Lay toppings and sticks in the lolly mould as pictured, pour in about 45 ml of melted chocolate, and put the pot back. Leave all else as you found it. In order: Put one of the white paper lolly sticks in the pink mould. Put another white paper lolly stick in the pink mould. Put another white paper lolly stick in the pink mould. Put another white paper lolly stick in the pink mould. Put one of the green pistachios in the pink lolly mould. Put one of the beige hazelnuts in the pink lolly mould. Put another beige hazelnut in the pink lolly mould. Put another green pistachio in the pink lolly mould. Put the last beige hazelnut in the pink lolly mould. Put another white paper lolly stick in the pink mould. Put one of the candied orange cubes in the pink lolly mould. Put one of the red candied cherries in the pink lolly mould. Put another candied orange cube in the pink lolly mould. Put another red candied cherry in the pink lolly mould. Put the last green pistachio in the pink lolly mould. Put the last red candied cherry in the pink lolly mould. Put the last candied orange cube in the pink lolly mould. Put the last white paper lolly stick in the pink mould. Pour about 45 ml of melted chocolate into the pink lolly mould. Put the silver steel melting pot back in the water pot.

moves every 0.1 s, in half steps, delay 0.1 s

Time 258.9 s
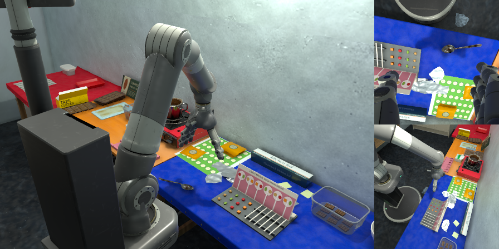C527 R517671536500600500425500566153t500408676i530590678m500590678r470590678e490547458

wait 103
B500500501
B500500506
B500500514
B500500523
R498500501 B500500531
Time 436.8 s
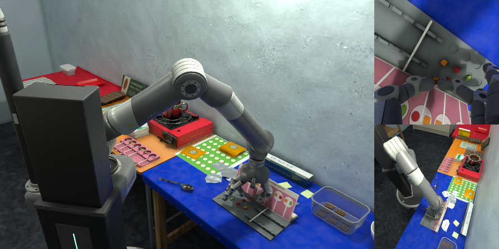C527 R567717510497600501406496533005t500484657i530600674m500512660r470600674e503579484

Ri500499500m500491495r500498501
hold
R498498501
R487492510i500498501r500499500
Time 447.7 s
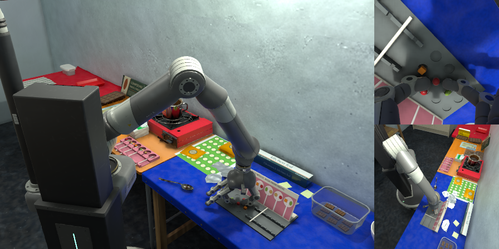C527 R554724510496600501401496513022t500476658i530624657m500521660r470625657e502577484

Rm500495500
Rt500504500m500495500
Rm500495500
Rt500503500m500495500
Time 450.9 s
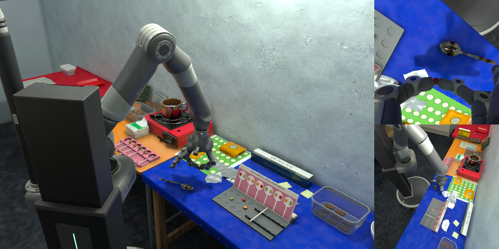C527 R512706551496600501405496530007t500483657i530613666m500513660r470613666e477556506

R425500571501510502500
R428500572501510502500
R428500572501510502500
R426500572501510502500
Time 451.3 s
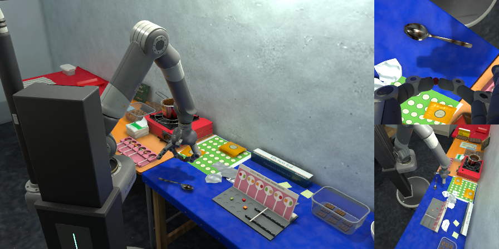C527 R496706567496600502407495537007t500483657i530613666m500513660r470613666e471555516

R425500571501510502500
R427500570501510502500
R428500572503508501500
R426500572503508501500
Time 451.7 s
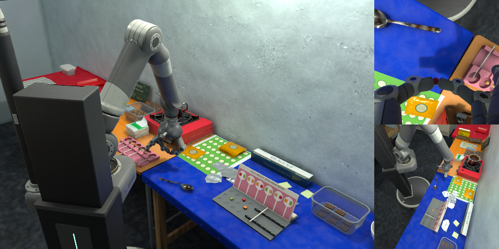C527 R479706583495600502411495545007t500483657i530613666m500513660r470613666e465556526

R425500571501510502500
R426502572500512500500
R425506571500512500500
R427512570501510502500
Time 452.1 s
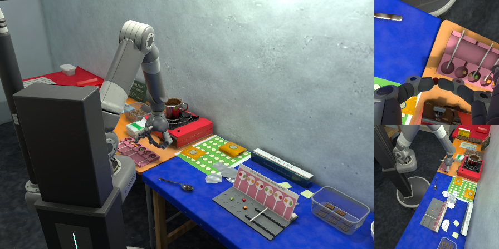C527 R463706599495600503415494552007t500483657i530613666m500513660r470613666e458559537

R429518569503508501500
R429524569503506501500
R433530565
R440532557501504502500
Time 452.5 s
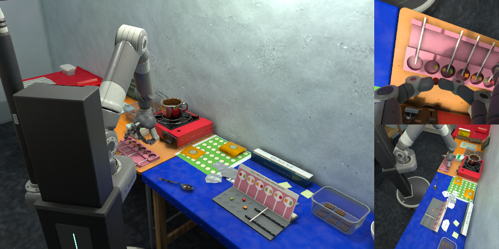C527 R446710614495600503418494557007t500483657i530613666m500513660r470613666e451565549

R456526543
R472518529502502499500
R486508513
hold
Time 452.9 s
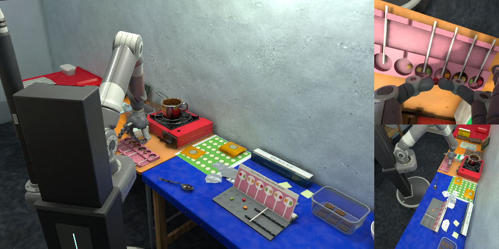C527 R436716624495600503420494559007t500483657i530613666m500513660r470613666e446572558

hold
hold
hold
R500512500
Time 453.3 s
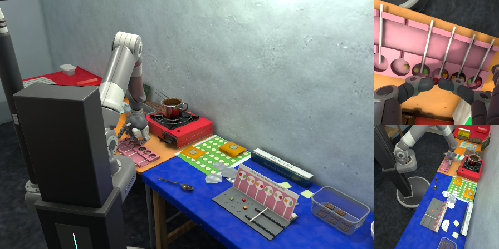C527 R435716625495600504420493559007t500483657i530613666m500513660r470613666e445572558

R501524502
R501528502
R500522500
hold
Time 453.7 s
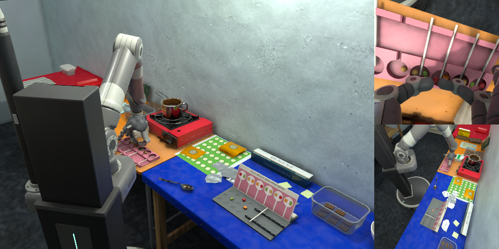C527 R436720625495600504420494559007t500483657i530613666m500513660r470613666e446574560

R499504498
Rt500501500m500499500
R500500500t500499500m500501500
Rt500497500m500502500
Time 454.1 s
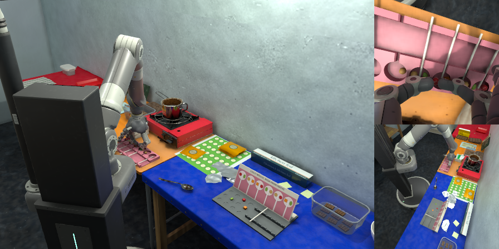C527 R436722625495600504420493559007t500483658i530613666m500513660r470613666e446575561

Rt500496500m500504500
Rt500496500i500504497m500506500r500504497
Ri500508494r500508494
Ri500509493r500509493
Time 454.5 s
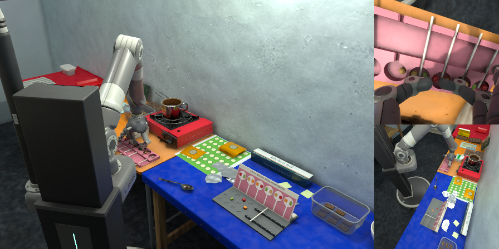C527 R436722625495600504420493559012t500480658i530613666m500515660r470613666e446575561

Ri500507494m500502500r500507494
Rr500505496
Ri500503498
hold
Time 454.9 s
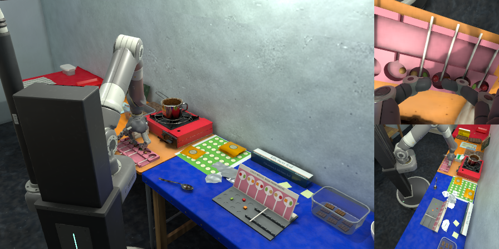C527 R436722625495600504420493559018t500478657i530623658m500519660r470623658e446575561

hold
R501482497
R509464491t500499500m500502500
R529454473
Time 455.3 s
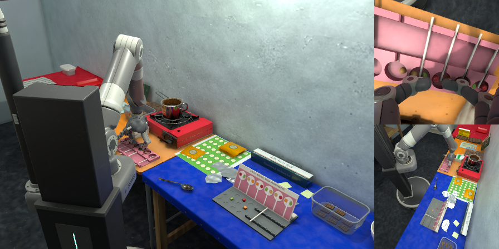C527 R436720625495600504420493559019t500478657i530625657m500520660r470624657e446574560

R550456452m500501500
R564458439
R572462433
R577472429
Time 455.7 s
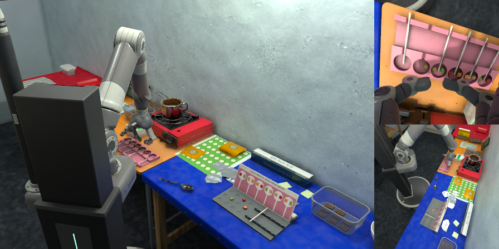C527 R445710615495600505420493559021t500477657i530625657m500521660r470624657e450565549

R578482426
R578490426
R578494426497502499500
R579498428
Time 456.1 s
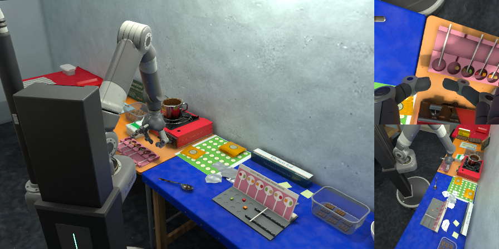C527 R463706599495600505420493559021t500477657i530625657m500521660r470624657e458558536

R579500428
R580500425
R579500423
R580500425499500498500
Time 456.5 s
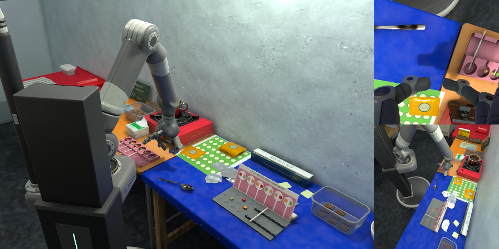C527 R480705583495600504420493560021t500477657i530625657m500521660r470624657e464556526

R578500426
R578500426
R580500425497502499500
R581502427
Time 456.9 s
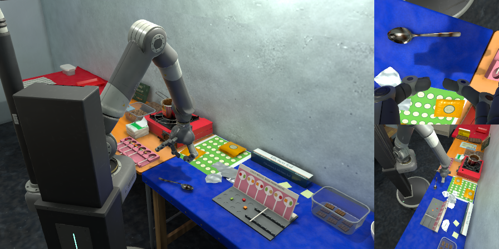C527 R498705566495600504420494559021t500477657i530625657m500521660r470624657e471555515

R578502426
R578500426499500498500
R578502426498500496500
R576508427
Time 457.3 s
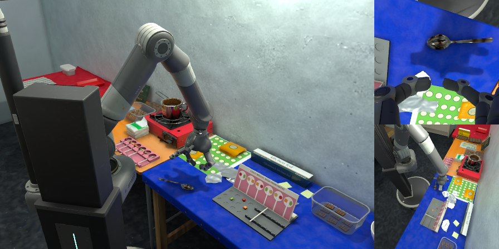C527 R513706551496600503420494560021t500477657i530625657m500521660r470624657e477556506

R577514429
R577522429
R575530429
R570538432499502498500
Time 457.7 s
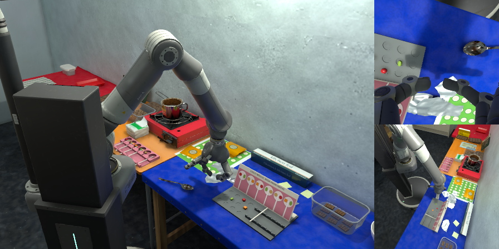C527 R533709533496600503420496560021t500477657i530625657m500521660r470624657e485561498

R562540440
R548534456
R530522470
R514510487
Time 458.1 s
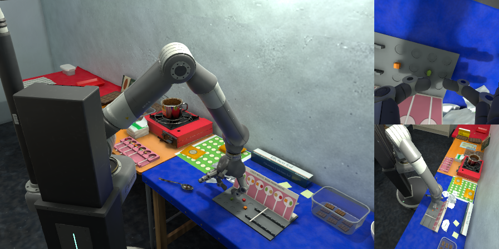C527 R546717520496600503420496560021t500477657i530625657m500521660r470624657e495569492

hold
hold
hold
R497514499
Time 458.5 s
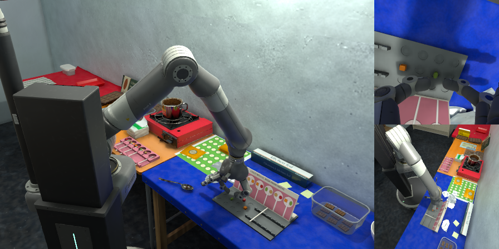C527 R548718518497600502420496561021t500477657i530625657m500521660r470624657e496570491

R499528498
R500530500
R500522500
R497512499
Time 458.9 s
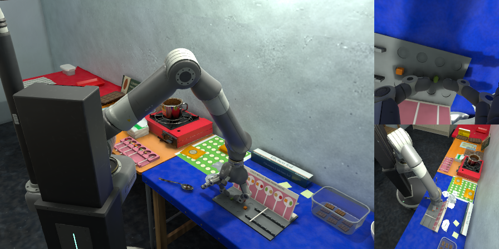C527 R548723518497600502421496561021t500477657i530625657m500521660r470624657e498573492

hold
hold
Rt500504501m500496500
Rt500505501m500495500
Rt500505500m500495500
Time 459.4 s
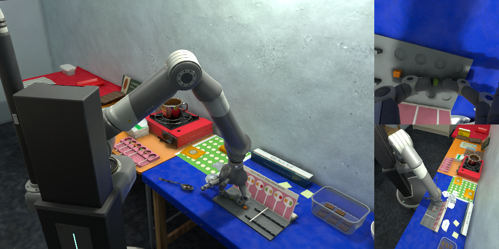C527 R548725518497600502421496561020t500478658i530625657m500521660r470624657e499574492

Rt500504500m500495500
Rt500503500m500495500
Rt500503500m500495500
Rt500504500m500495500
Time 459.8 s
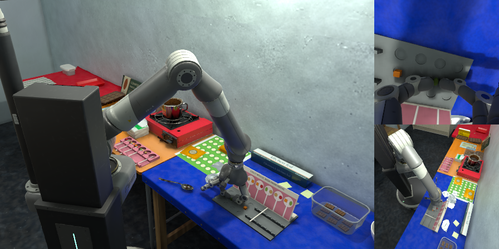C527 R548725518497600502421496561009t500483658i530625657m500514660r470624657e499574492

Rt500504500m500495500
Rt500500499m500499499
Rt500500498i500498502m500497498r500498501
Ri500496504r500496503
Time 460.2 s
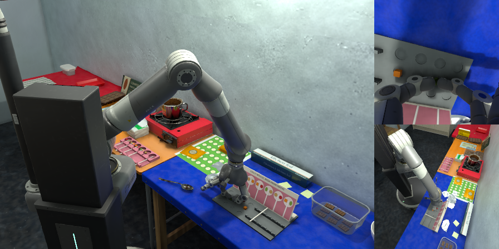C527 R548724518497600502421496561003t500485659i530625657m500511661r470624657e499574492

Rt500502499i500495504m500497499r500496503
Ri500496503r500493505
R500492500i500497503r500494505
R500484500i500495504r500495504
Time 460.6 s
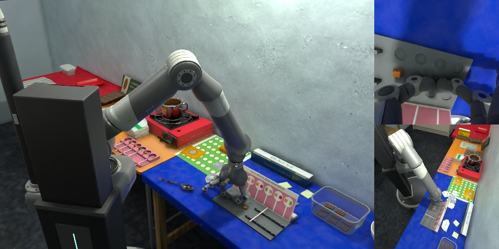C527 R548724518497600502421496561003t500484658i530619661m500511660r470619661e499574492

R500476500
R500472500i500497502r500498502
R500472500
R500476500i500498501r500498501
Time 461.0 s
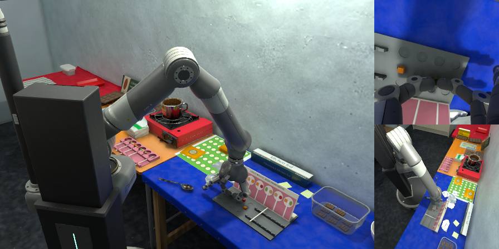C527 R548720518497600502420496561003t500484658i530615665m500511660r470615665e497571491

R500488500r500500499
Rr500500499
hold
hold
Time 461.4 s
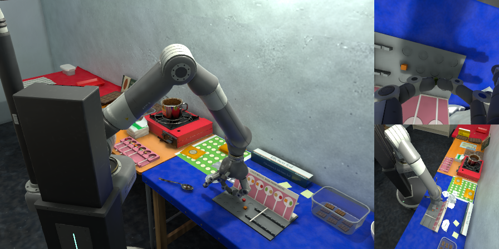C527 R548717518497600502421496561003t500484658i530613666m500511660r470613665e495569491

R488490512
R473482526
R453472542
R440466555
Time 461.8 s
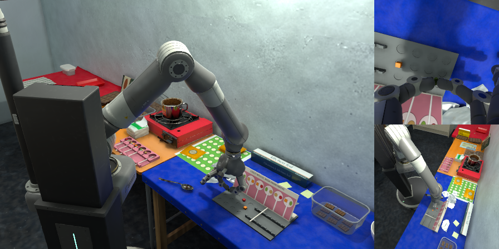C527 R544714522497600502421496561003t500484658i530613666m500511660r470613665e493567492

R430466562
R425472566
R424478569
R423486571
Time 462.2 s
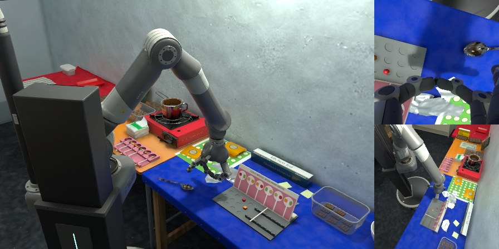C527 R528707536498600502421497561003t500484658i530613666m500511660r470613665e483559499

R422492570502498504500
R422496570
R422500570
R423500571
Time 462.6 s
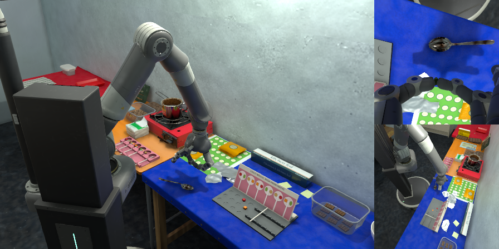C527 R511705552497600503420496560003t500484658i530613666m500511660r470613665e476555507

R422500570501500502500
R422500570
R422502570501498502500
R420502571502498504500
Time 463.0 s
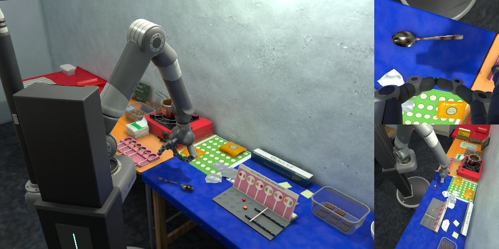C527 R493706567496600503420495560003t500484658i530613666m500511660r470613665e469554516

R422506570
R424512569
R425518571
R426524568
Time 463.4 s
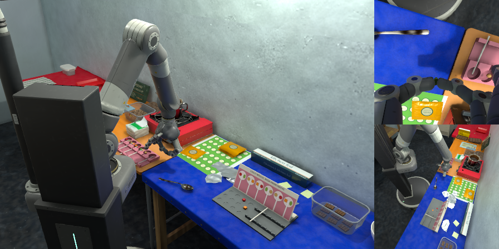C527 R476708583495600503420494560003t500484658i530613666m500511660r470613665e464556527

R430530564
R437532558
R452526543
R468518526
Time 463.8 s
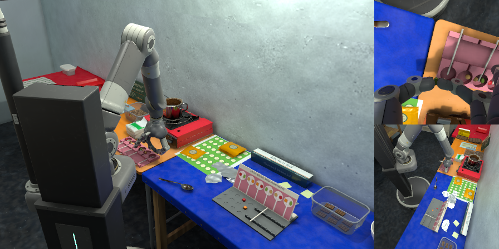C527 R461714597495600503420494560003t500484658i530613666m500511660r470613665e459562540

R486508513
R495502504
hold
Rm500496498r500499501
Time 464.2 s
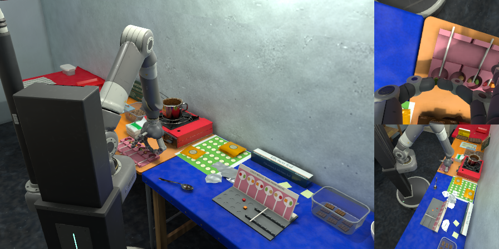C527 R458716599495600503420494560003t500484658i530613666m500511660r470613665e458564544

R502502499
R502512499
R500522500501498502500
R499526498
